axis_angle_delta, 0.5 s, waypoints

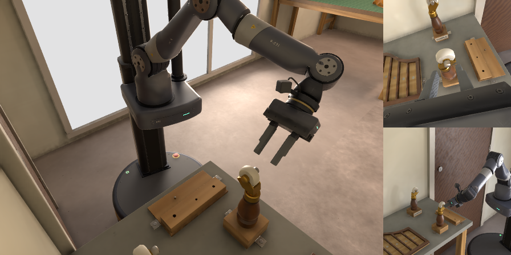R 644 83 230, 18 -71 -68, -97 -25 0, 36. Base. Camera 951 -252 644, -71 33 -62, 43 90 -1

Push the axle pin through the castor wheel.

position: -1.1 4.4 6.1; rotation: 0.43 -0.16 -0.89 0.1
base: 0.0 0.0 0.0
